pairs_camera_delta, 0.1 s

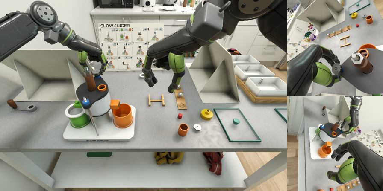R 44 -28 346, 0 75 67, -82 -38 43, 35, tips 15 22 125, 24 72 126, 7 72 125, -10 40 66, -22 39 60. L -186 -93 549, 0 75 66, -92 25 -29, 23, tips 15 -29 124, 24 -66 125, 6 -66 126, -10 -43 57, -22 -41 52. Base. Head 0 41. Camera 1337, 0 -75 -66

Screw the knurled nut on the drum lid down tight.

R: position x=+1 y=+0 z=+0 grip=+1 thumb thumb_x=+0 thumb_y=+0 thumb_z=+0 index index_x=+0 index_y=+0 index_z=+0 middle middle_x=+0 middle_y=+0 middle_z=+0 ring ring_x=+0 ring_y=+0 ring_z=+0 little little_x=+0 little_y=+0 little_z=+0 | L: position x=+0 y=+1 z=+0 rotation rx=-0.1 ry=+13.4 rz=+11.2 grip=-15 thumb thumb_x=-1 thumb_y=-5 thumb_z=-1 index index_x=-1 index_y=+3 index_z=+0 middle middle_x=+0 middle_y=+5 middle_z=-2 ring ring_x=+0 ring_y=+0 ring_z=+0 little little_x=+0 little_y=+0 little_z=+0 | base forward=+0 left=+0 turn_left=+0.0 | head pan=-0.1 tilt=+0.1
